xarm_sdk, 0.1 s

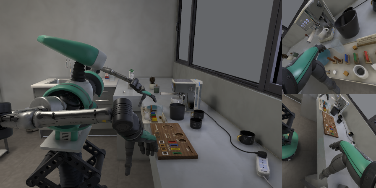R 329 -423 1042, 0 0 -100, 51 86 0, 96, tips 15 -12 123, 21 106 124, 4 106 125, -13 107 122, -28 104 102. L 453 467 942, 5 7 -100, -89 -45 -7, 96, tips 15 30 113, 21 -124 113, 4 -124 114, -12 -125 110, -29 -120 89. Base. Camera 306 -933 1395, 6 97 -25, 100 -6 1
right.set_servo_cartesian([329.2, -422.7, 1041.9, -179.9, -0.1, 149.6])
right.set_gripper_position(850)
right.move_thumb(15.0, -12.1, 123.1)
right.move_index(21.1, 105.7, 124.2)
right.move_middle(4.0, 106.3, 125.3)
right.move_ring(-12.5, 106.7, 121.6)
right.move_little(-28.1, 104.4, 102.2)
left.set_servo_cartesian([453.0, 466.6, 942.2, -175.8, 2.2, -63.3])
left.set_gripper_position(850)
left.move_thumb(15.2, 30.4, 112.5)
left.move_index(21.1, -123.8, 112.5)
left.move_middle(3.5, -124.4, 114.0)
left.move_ring(-12.4, -125.1, 109.7)
left.move_little(-29.5, -120.4, 89.0)
base.move(0.0, 0.0, 0.0)

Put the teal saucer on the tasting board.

right.set_servo_cartesian([329.5, -422.7, 1041.7, -179.9, -0.1, 149.6])
right.move_thumb(14.9, -12.0, 123.1)
right.move_index(21.1, 105.6, 124.2)
right.move_ring(-12.6, 106.7, 121.6)
left.set_servo_cartesian([472.1, 508.4, 926.9, -176.8, 4.0, -56.9])
left.move_thumb(15.5, 30.7, 112.4)
left.move_index(21.0, -123.8, 112.8)
left.move_middle(3.6, -124.6, 113.9)
left.move_ring(-12.3, -125.3, 109.5)
left.move_little(-29.5, -120.7, 89.0)
base.move(0.0, 0.2, 0.0)
